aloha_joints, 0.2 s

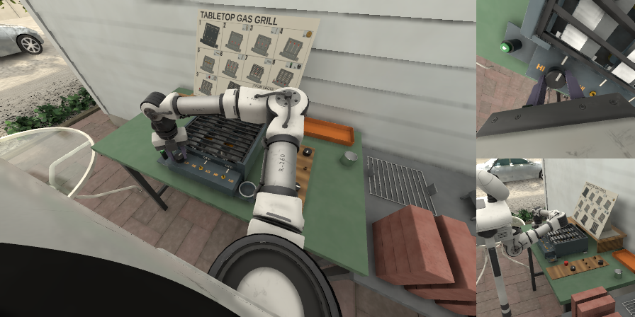R joints -4 104 -94 103 -77 83 64, 522 415 944, 1 0 -100, 67 -74 0, 37. Torso joints 637. Base. Head 24 50. Camera 240 31 1424, 59 26 -77, 41 -91 0
[-0.072, 1.822, -1.642, 1.800, -1.351, 1.445, 1.120, 0.33, 0.637, 0.000, 0.000, 0.000, 0.417, 0.873]

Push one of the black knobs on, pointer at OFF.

[-0.073, 1.821, -1.641, 1.799, -1.349, 1.447, 1.119, 0.43, 0.637, 0.000, 0.000, 0.000, 0.416, 0.873]
